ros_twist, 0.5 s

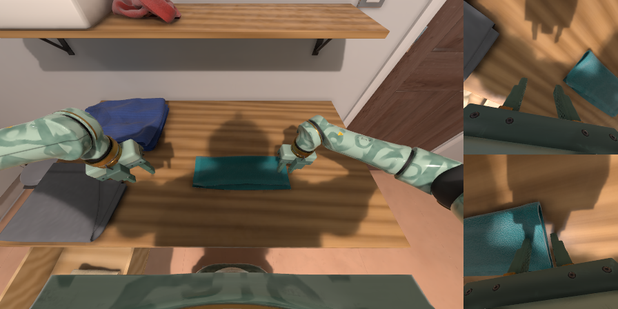R 478 -204 776, 0 14 -99, 1 -99 -14, 35. L 386 259 905, 16 -12 -98, 39 -91 17, 48. Base. Head 0 54. Camera 152 0 1328, 58 0 -81, 0 -100 0

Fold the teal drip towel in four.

right_twist: {linear: {x: 0.000, y: 0.014, z: 0.003}, angular: {x: 0.00, y: 0.00, z: 0.00}}
right_gripper: {position: 0.012}
left_twist: {linear: {x: 0.000, y: 0.000, z: 0.000}, angular: {x: 0.00, y: 0.00, z: 0.00}}
left_gripper: {position: 0.048}
cmd_vel: {linear: {x: 0.000, y: 0.000}, angular: {z: 0.000}}
head: {pan: 0.00, tilt: 0.00}
